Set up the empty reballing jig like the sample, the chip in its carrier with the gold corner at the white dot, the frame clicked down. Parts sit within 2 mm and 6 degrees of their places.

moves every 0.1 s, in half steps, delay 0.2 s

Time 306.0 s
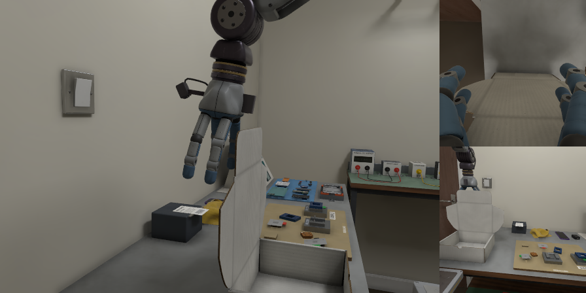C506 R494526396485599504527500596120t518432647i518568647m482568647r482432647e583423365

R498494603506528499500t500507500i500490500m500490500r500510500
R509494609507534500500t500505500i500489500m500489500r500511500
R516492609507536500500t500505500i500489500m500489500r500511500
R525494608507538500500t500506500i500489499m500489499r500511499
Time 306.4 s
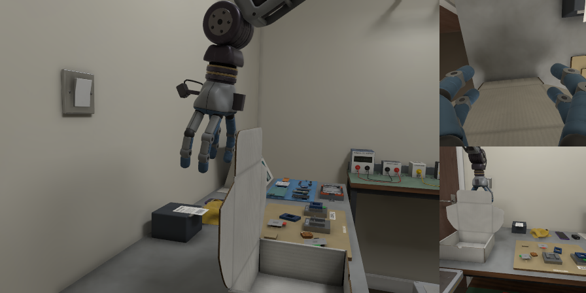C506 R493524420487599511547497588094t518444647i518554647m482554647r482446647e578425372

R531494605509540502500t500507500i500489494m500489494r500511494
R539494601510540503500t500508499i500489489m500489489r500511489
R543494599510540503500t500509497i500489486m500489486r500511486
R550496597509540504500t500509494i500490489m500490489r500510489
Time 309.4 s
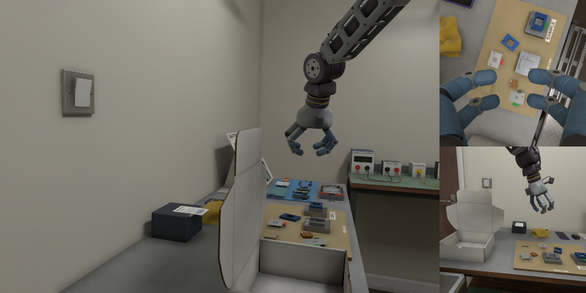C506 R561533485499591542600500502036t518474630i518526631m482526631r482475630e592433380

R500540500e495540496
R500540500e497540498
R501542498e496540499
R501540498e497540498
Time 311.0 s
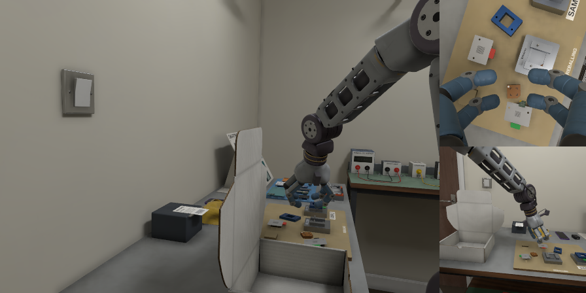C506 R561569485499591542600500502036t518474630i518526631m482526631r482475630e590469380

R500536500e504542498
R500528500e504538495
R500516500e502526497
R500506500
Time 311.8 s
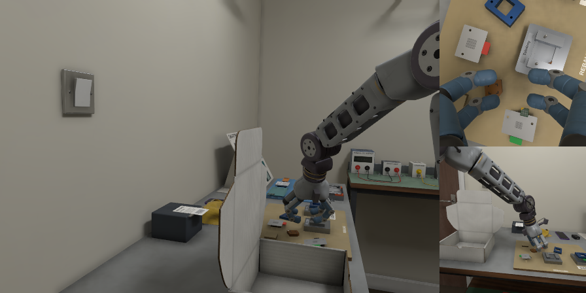C506 R561578485499591542600500502036t518474630i518526631m482526631r482475630e591479379

R489496504499498502500
R473490510498496503500
R453494517499494502500
R442502522500490500500
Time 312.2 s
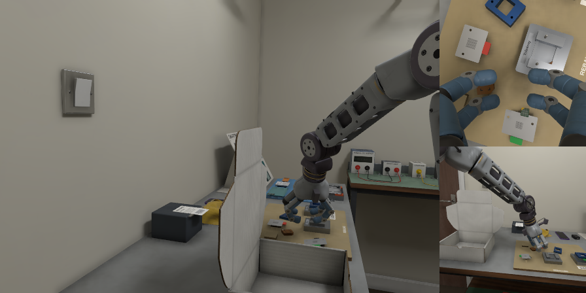C506 R559577486497591542600502503036t518474630i518526631m482526631r482475630e590479380

R450512520503492500500
R468518513503496500500
hold
R496504502
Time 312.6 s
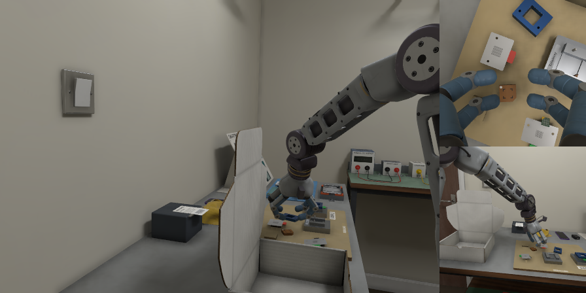C506 R549579490496591542600501508036t518474630i518526631m482526631r482475630e586481386

R500500500
hold
R500502500
R502510501500498500500
R502518501
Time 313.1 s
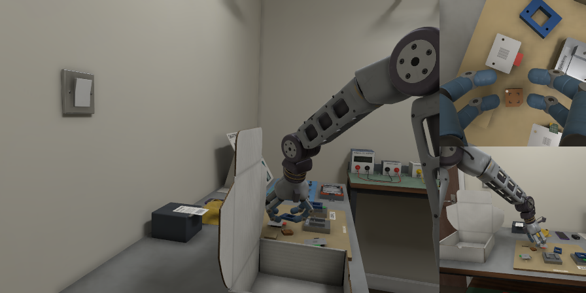C506 R548579490495590542600501508036t518474630i518526631m482526631r482475630e586481386

R502524501
R502526501
R502522501
R500518500t500503500i500498500m500498500r500501500
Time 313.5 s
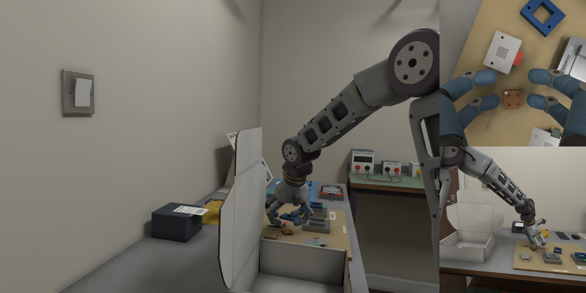C506 R548584490495590542600501509036t518474630i518526631m482526631r482475630e585482388

R500512500t500507500i500495500m500495500r500505500
R500506500t500510500i500491500m500491500r500508500
Rt500509500i500490500m500490500r500510500
Rt500499499i500497499m500497499r500502499
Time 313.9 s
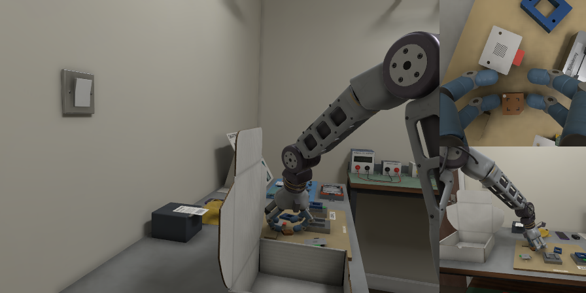C506 R548587491495590542600501509029t518479630i518523631m482523631r482477630e584482390

Rt500497499i500498498m500497498r500503498
Ri500500498m500497497r500503497
Rt500502500i500497499m500494498r500506498
Rt500503499i500497499m500494498
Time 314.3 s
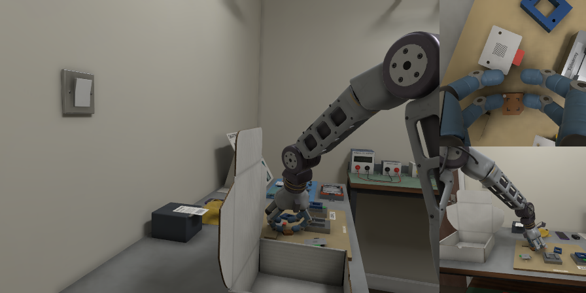C506 R548586491495590542600501509020t518481630i518517629m482520630r482480630e584482390

Rt500503499i500497499m500493498r500507498
hold
hold
Rm500493497
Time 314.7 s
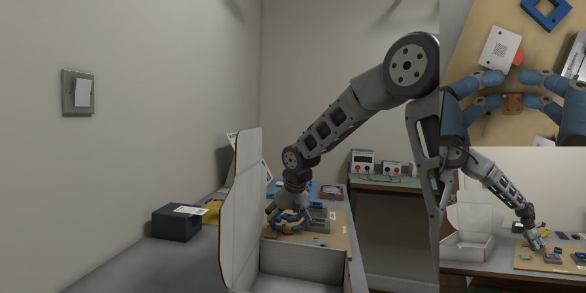C506 R548586490495590542600501509014t518484629i518514628m482520630r482480630e584482389

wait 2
R500500500
R500490500
R502476501
R511458506497504500500
R525448513496510502500
R548452526494520508500
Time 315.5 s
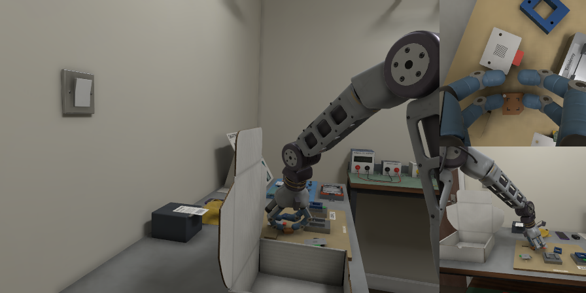C506 R549582491495591542600501508014t518484628i518514628m482520630r482480631e586481388

R571464535489528512500
R583480542490534507500
R583496542493536500500
R571512535493532492500
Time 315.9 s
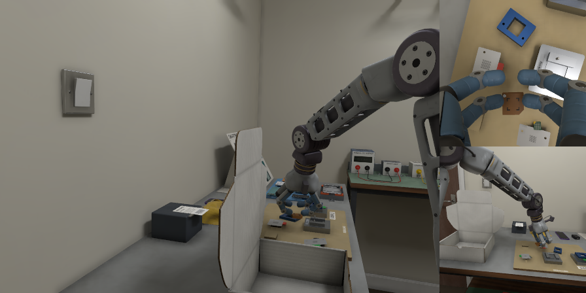C506 R563574498497593536599507489014t518484628i518514628m482520630r482480631e589482390

R557522527493526490500
R535528516496516492500
R517524507498508496500
R506514502
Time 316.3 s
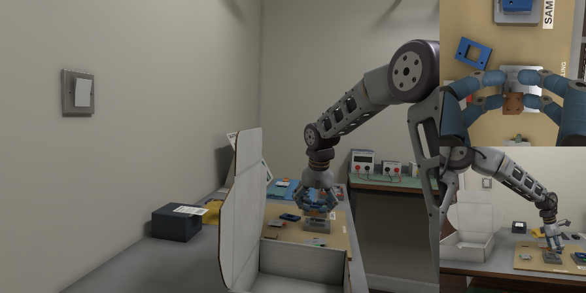C506 R576578504508595532595502470014t518484628i518514628m482520630r482480631e589484398

R502506501
hold
hold
hold
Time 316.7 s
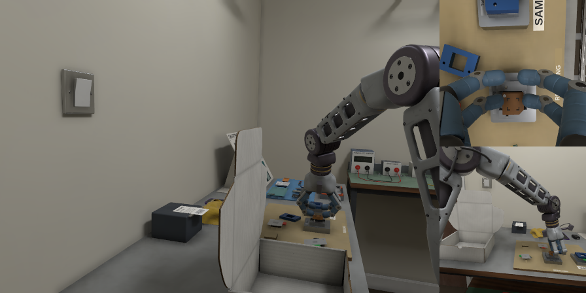C506 R577580504509595531595501469014t518484628i518514628m482520630r482480631e589485399

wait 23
R500502500
hold
R500506500
R500506500
hold
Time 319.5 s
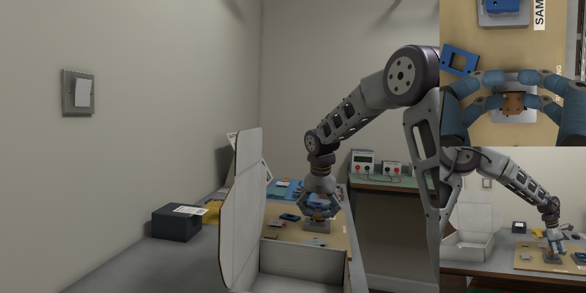C506 R577580504509595531595501469014t518484628i518514628m482520630r482480631e589485399

R500502503502500501500
R502504501508500499500
R501504498514500495500
R500504497514500495500
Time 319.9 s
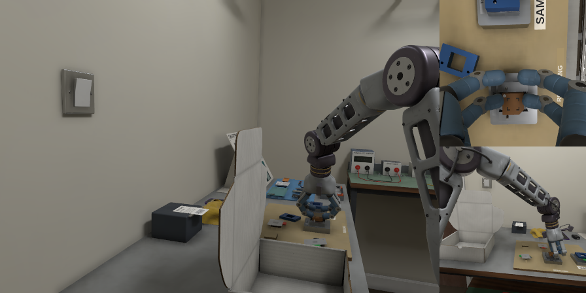C506 R577581504510594533595501469014t518484628i518514628m482520630r482480631e589485399

R498506499510500497500
R498506499506500499500
R500506497
hold
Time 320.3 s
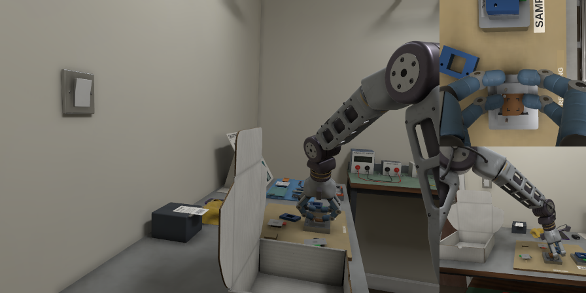C506 R577582504512591540595502469014t518484628i518514628m482520630r482480631e589484396

R500502500
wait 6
Rm500494497r500506497
Rt500496501i500504501m500498498r500502498
Rt500493502i500509503m500503500r500498500
Rt500492502i500510502m500505500r500496500
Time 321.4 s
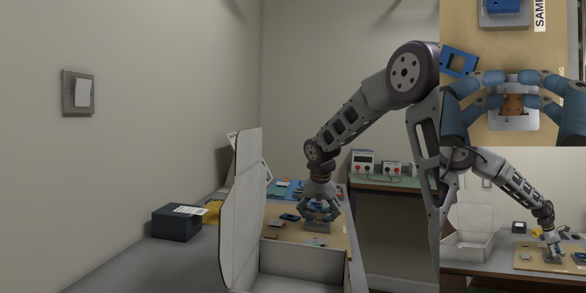C506 R577582504512591540595502469015t518483629i518514628m482520630r482480630e589484396

Ri500508502m500505501r500495501
hold
Rr500498500
hold
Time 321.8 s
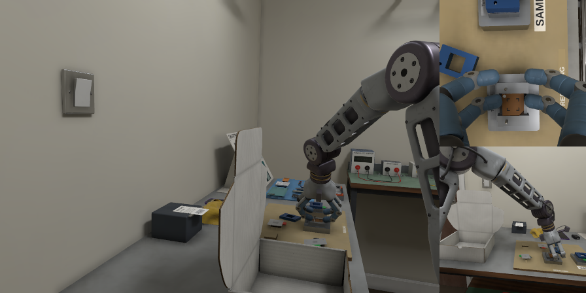C506 R577583504512591540595502469032t518476631i518523630m482524630r482476631e589484396

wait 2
R500486500
R499474494497498500500t500503500i500498500m500498500r500502500
R489472472489494504500t500506500i500495500m500495500r500505500
R479480445480492507500t500505500i500495500
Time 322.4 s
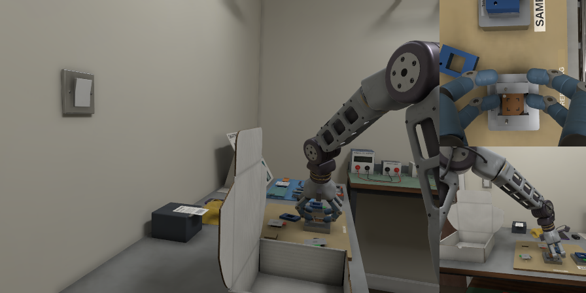C506 R577580504512591540595502469033t518475631i518524631m482525631r482475630e589483395

R471490421473490503500t500499500i500499500m500499500r500501500
R468504412469488495500t500500499i500497499m500497499r500503499
R473514423462490487500t500499500i500499500m500499500r500501500
R478520442460494483500t500499500r500501500
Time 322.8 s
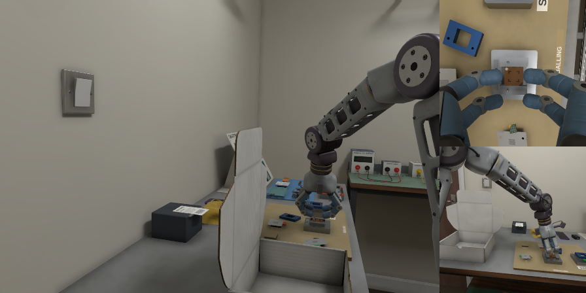C506 R572577490508596526597499475026t518479631i518521631m482521631r482479630e589481389

R486526462470496487500t500502500i500496499m500496499r500503499
R492524477482498494500t500501500i500499500m500499500r500501500
R497516490491500498500i500498499m500498499r500502499
Rt500501501i500502501m500501501r500499501
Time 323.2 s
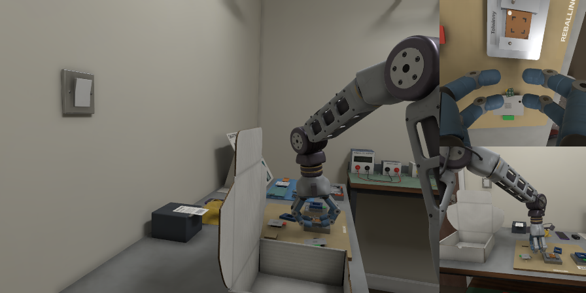C506 R568583478516599503597485482022t518480630i518518630m482518630r482482630e586483394

Rt500501500
hold
R500502500500498500500m500501500
R499508502501486508500
R495514504501476518500
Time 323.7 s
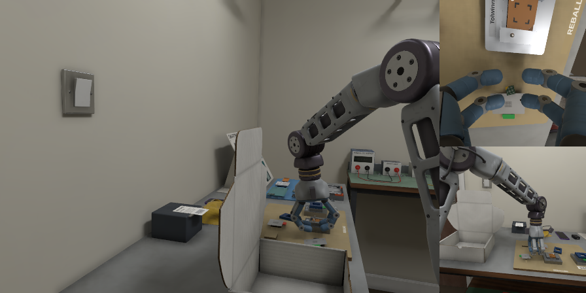C506 R568583477516599502597484482022t518481631i518519631m482519631r482481631e586483395

R496518505501478516500
R499520502500486510500
R499518502501494506500
R500514500500498503500t500502500i500498500m500498500r500502500
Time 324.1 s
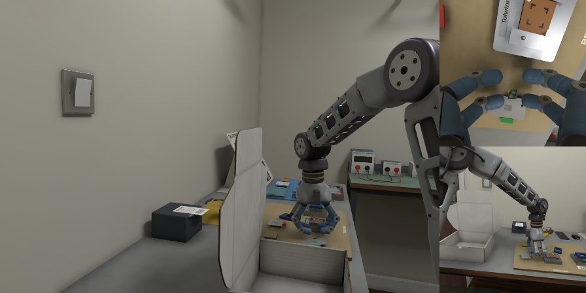C506 R567587478507600504600493496022t518481630i518519631m482519631r482481631e587483394

R500510500t500505500i500495500m500495500r500505500
Ri500495500
R500502500t500504500i500494500m500495500r500505500
Rt500503500i500494500m500495500r500505500
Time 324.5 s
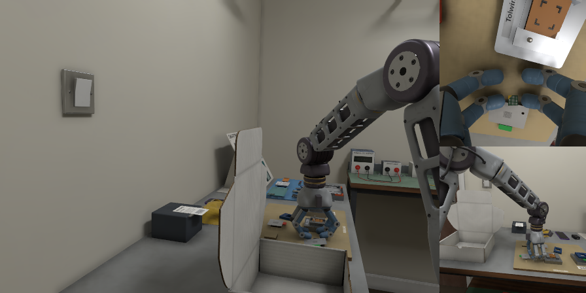C506 R567589478505600504600495498016t518484630i518517631m482516631r482483631e587483395

Ri500494500m500495500r500505500
Rt500503500i500494499m500495500r500505500
Rt500503500i500494499m500500499r500500499
Rt500504500i500495500m500500499r500500499
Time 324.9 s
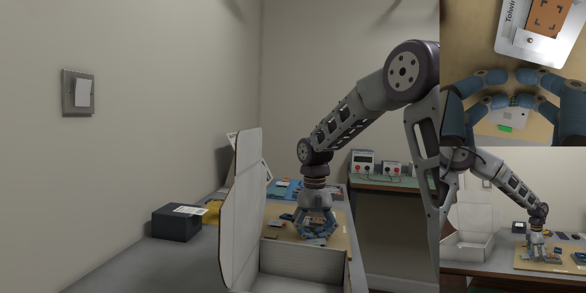C506 R567589478505600504600495498005t518488631i518509631m482512632r482488631e587483395

Rt500504500
Rt500504500
Rt500504500
Rt500501498i500496497m500497498r500503498
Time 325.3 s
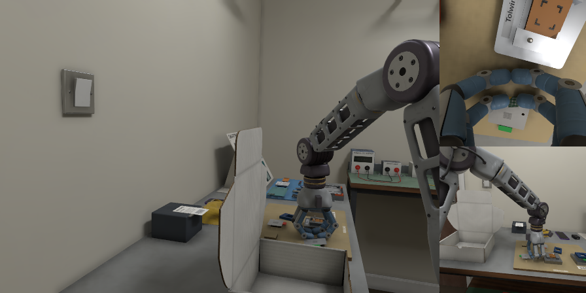C506 R567589478505600504600495498000t518492631i518506632m482512631r482488631e587483395

Rm500496498r500504498
Rt500501498i500494497m500495498r500505498
R500498500t500502499i500495498
R500486500
R500470503503500500500
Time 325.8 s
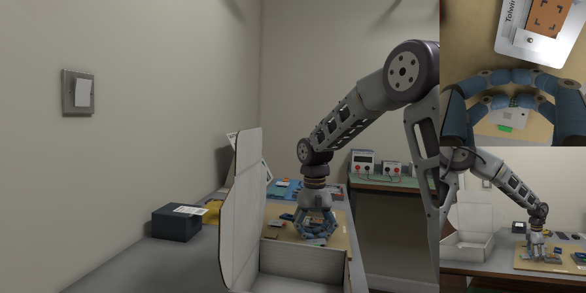C506 R567589478505600504600495498000t518492630i518504630m482512631r482488631e587483395

R505454514513504500500
R511446528526510499500i500497498
R520450550539518504500t500502499
R528462566550524507500
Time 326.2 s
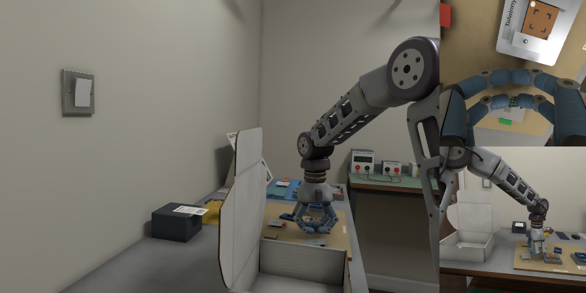C506 R568580481505599513600495494000t518492631i518504631m482512631r482488631e589481390

R532482571551526498500
R528498566547526487500
R519510551538520486500
R511514536530512490500t500501499
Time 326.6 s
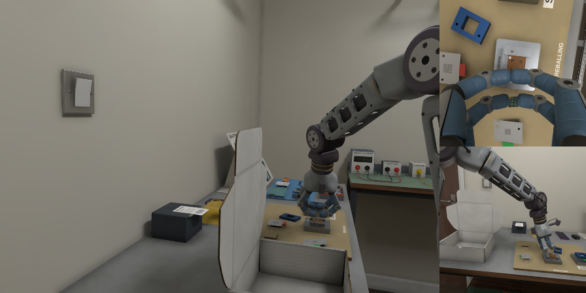C506 R574575497512588545597500475000t518492631i518504631m482512631r482488631e590480386

R506520519521506495500
R503520510513504500500i500498498
R502514504506502499500
hold
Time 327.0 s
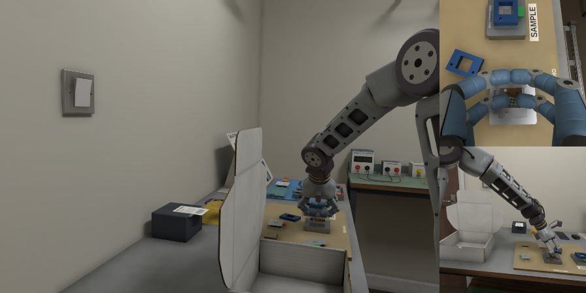C506 R576579502519580558595500469000t518491631i518504630m482512631r482488631e589481388

hold
hold
R499502502501502498500
R499504502
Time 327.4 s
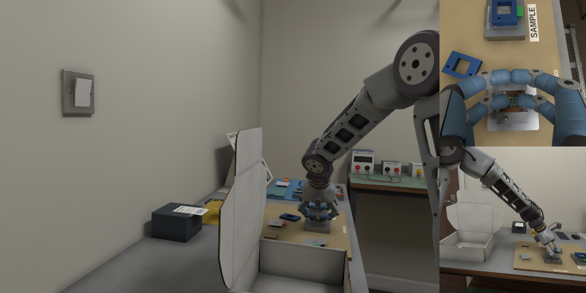C506 R576579502519579558595500468000t518491630i518504630m482512631r482488631e589481389

R497506500500502497500
R500508500
hold
hold
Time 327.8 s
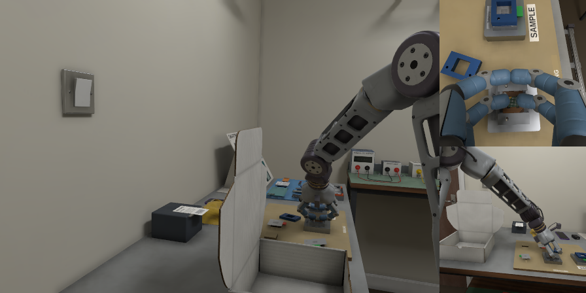C506 R576580503521579558594499467000t518491630i518504630m482512631r482488631e588482390

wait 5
R500500500
hold
hold
hold
Rr500504498
Rt500498500i500502500m500498499r500502499
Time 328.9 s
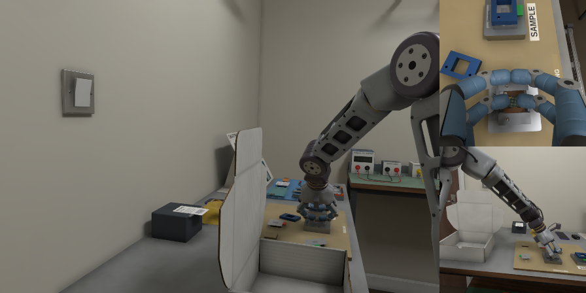C506 R576580502521579558594499467000t518491630i518504630m482512631r482488631e588482390

Rt500493500i500510500m500502499r500498499
Rt500491501i500513501m500505500r500495500
Rt500493500m500505500
Ri500506500
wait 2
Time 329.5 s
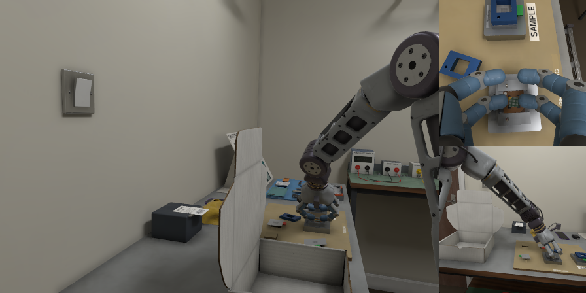C506 R576580502521579558594499467018t518483631i518516631m482516631r482484630e588482390

Rt500501500
Rr500499500
hold
Rr500498500
Rr500499500
Rt500498500i500502500m500502500r500497500
Rt500494500i500505500m500506500r500493500
Ri500505500r500494500
hold
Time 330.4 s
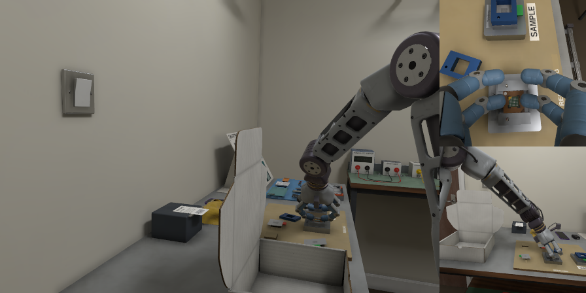C506 R576580502521579558594499467022t518481630i518519630m482519631r482480630e588482390

Rr500499500
hold
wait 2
R500490500
R501480496499500502500t500501500i500499500m500499500r500501500
